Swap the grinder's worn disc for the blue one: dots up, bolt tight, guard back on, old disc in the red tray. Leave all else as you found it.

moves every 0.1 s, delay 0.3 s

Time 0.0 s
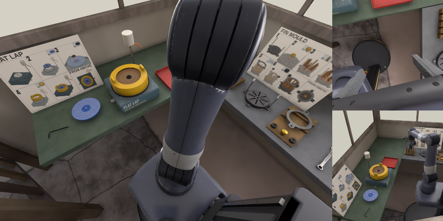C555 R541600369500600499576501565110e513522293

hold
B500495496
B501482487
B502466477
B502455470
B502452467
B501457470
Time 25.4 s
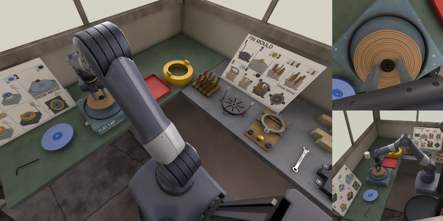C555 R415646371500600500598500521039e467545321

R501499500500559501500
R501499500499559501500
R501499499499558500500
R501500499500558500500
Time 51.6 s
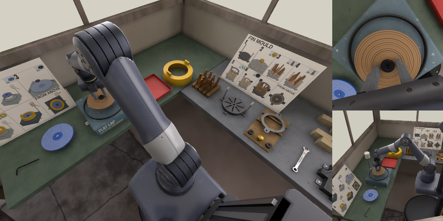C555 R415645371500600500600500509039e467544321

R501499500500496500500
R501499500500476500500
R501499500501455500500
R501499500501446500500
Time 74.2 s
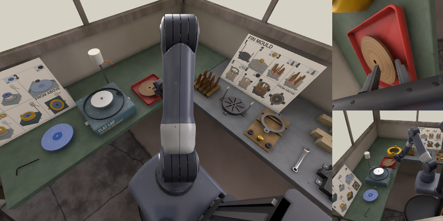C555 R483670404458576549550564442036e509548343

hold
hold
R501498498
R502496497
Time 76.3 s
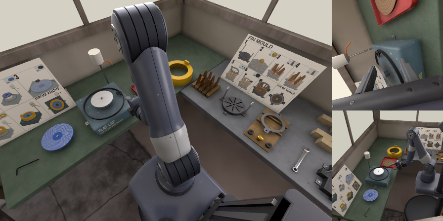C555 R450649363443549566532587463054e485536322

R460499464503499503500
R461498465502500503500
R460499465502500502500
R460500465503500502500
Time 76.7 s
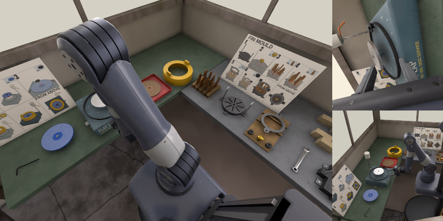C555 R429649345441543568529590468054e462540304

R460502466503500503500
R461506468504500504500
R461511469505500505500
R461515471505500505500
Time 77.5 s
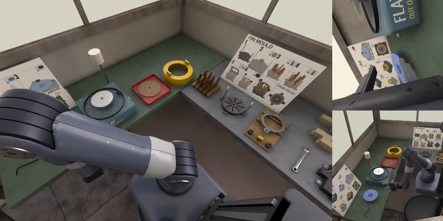C555 R394654317437529573519596479054e439556274

R483508487503499503500
R493503494
hold
hold
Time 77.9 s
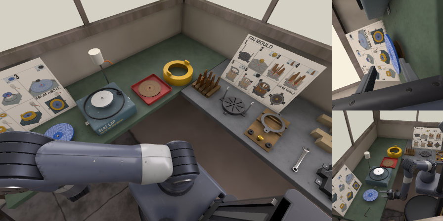C555 R380664310435518574512598486054e432571269

R500499501
hold
R499501503
R497502506
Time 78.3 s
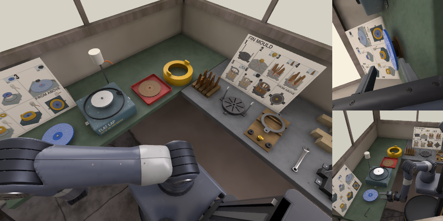C555 R378665309434517574512599488054e432572269

R493503511
R490504515
R490504515
R490503513
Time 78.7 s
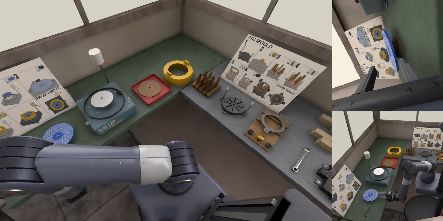C555 R376666312434517573512599488054e431573271

R493502510
R496501507
hold
hold
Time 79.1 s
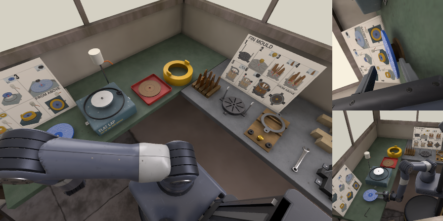C555 R371667317434517574512599487054e429575276

R501499500500500500460
R501499500500500500460
R501499500500500500460
R501499500500500501460
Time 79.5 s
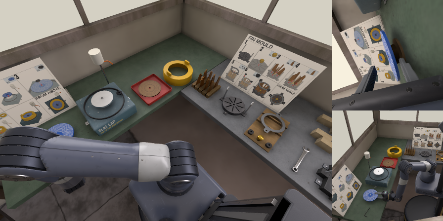C555 R371668318434517573512598487053e429576277

hold
hold
hold
hold
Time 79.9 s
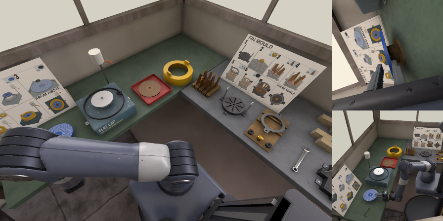C555 R371668318434517573511599487017e429576277

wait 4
R501498501
R502498501
R502499501500501500500
hold
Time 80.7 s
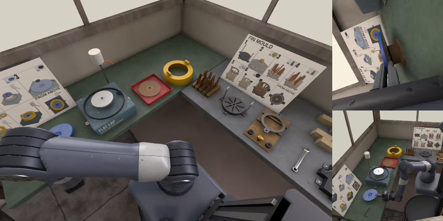C555 R371668318434517573512598487006e429576277

hold
R501496501
R500491501501500501500
R500477501503500503500
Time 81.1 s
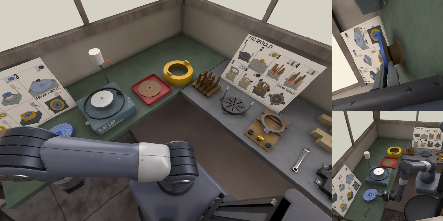C555 R371668318435517574512598487006e429576277

R501464501506500505500
R504453503508500507500
R509451506508500507500
R521464516506500505500
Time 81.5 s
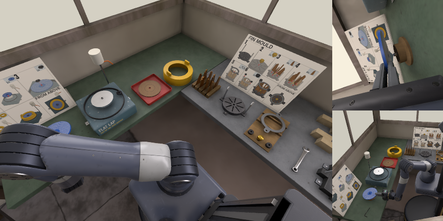C555 R371661318434514574509599490006e430573277

R533481527504500503500
R541492534502500502500
R544497537
R545499538
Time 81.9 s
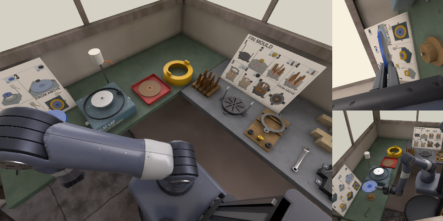C555 R380644326433501574501600500006e437561282

R545499538
R546499538
R546499538
R545500537
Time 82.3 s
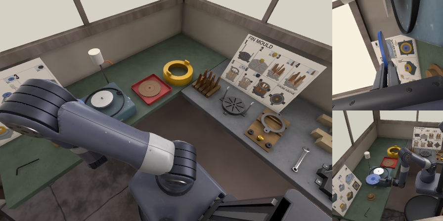C555 R399640339434501575501600500006e441556294

R543501535
R535504529
R525507520501501501500
R513508510
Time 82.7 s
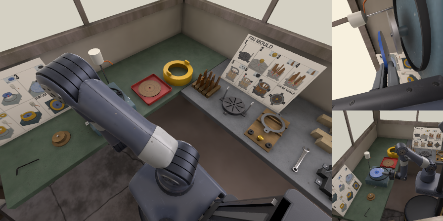C555 R418640354434501575501600499006e448556316

R505507503
R501504500
hold
hold
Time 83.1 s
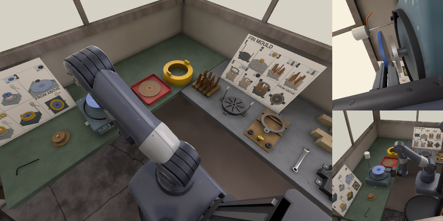C555 R425643360434500575500600500006e451560325

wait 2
R500500500
R500502499
R500503499
R501504500
R501504500
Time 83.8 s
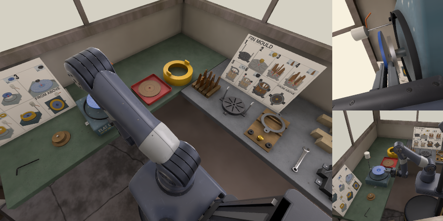C555 R425644360435500576500600500006e450562326

R501504500
hold
hold
hold
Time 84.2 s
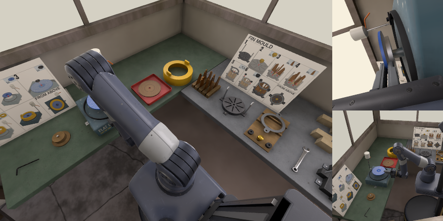C555 R425646360434499575499600501006e449565327

hold
R500501501
hold
hold
R501500500
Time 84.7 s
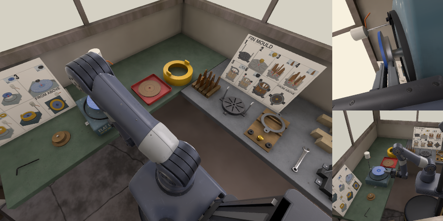C555 R424646360435498576499600501006e448566327

hold
hold
R501499500500500500516
hold
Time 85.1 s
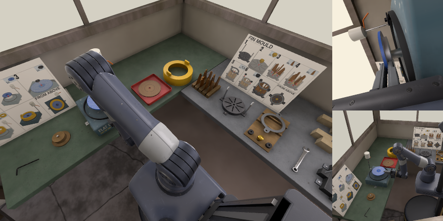C555 R424647360434500576500600500006e449565327

hold
hold
hold
hold
R502499499
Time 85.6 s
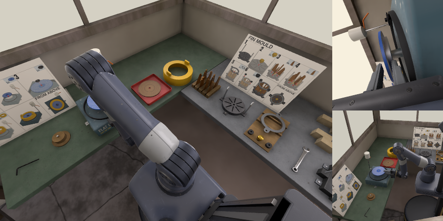C555 R424647360434500576500600500022e449565327

R504499496
R508498492
R511495488498500498500
R511490488495500495500
R510484489493500491500
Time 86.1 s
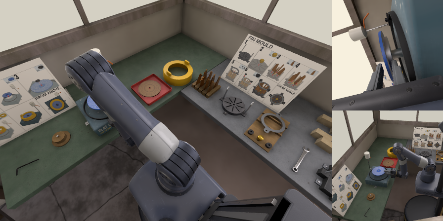C555 R425647359434500576500600500022e449565326

R508484496495499483500
R506488504502497474500
R504493512508494466522
R502498518511490460500
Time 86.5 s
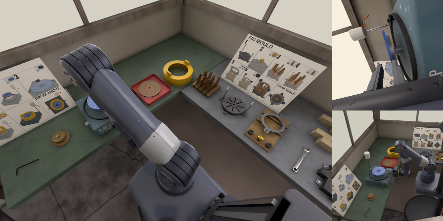C555 R429643354435510575508599493022e454554320

R500500520513486458500
R500501519512482457500
R501500519511478456500
R502500519510475458500
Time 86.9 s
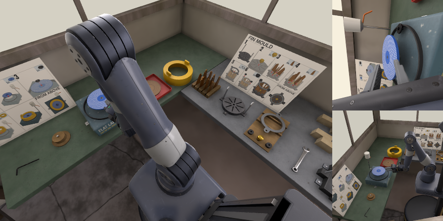C555 R431640360440537571560579509039e476534310

R502501517508475462500
R501501514506475467500
R501501512504476471500
R503500512503478475500
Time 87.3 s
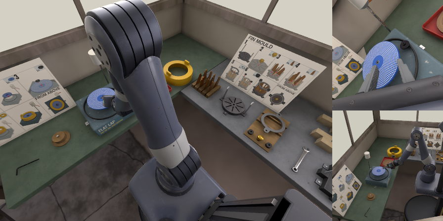C555 R430640369449562560585526546044e486529305

R502500510502479479500
R502500509501479481500
R501500509500477480500
R502501512499470476500
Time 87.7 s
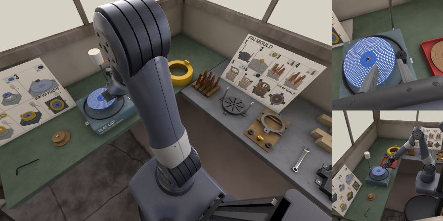C555 R431641373458576550570492571044e488529306

R502500515498462473500
R503500516496458473500
R503500514493457474500
R503500514491457477500
